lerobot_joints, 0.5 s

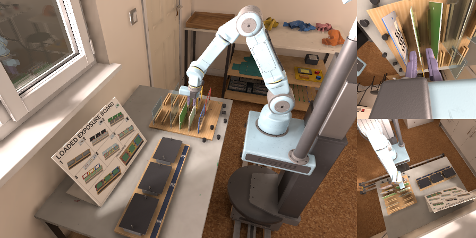R joints -5 25 -3 122 -2 33 -103, 484 27 905, 6 3 -100, 100 4 6, 18. Torso joints 489. Base. Camera 238 1016 1665, 24 -72 -65, -95 -31 -1
{"j1.pos": -5.4, "j2.pos": 25.4, "j3.pos": -3.0, "j4.pos": 122.4, "j5.pos": -2.5, "j6.pos": 33.4, "j7.pos": -103.3, "grip.pos": 25, "t1.pos": 489.4, "forward.pos": 0.0, "left.pos": 0.0, "turn_left.pos": 0.0}

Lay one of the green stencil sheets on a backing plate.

{"j1.pos": -6.5, "j2.pos": 29.4, "j3.pos": -6.0, "j4.pos": 121.1, "j5.pos": -2.7, "j6.pos": 33.9, "j7.pos": -103.5, "grip.pos": 25, "t1.pos": 489.9, "forward.pos": 0.0, "left.pos": 0.2, "turn_left.pos": 0.0}
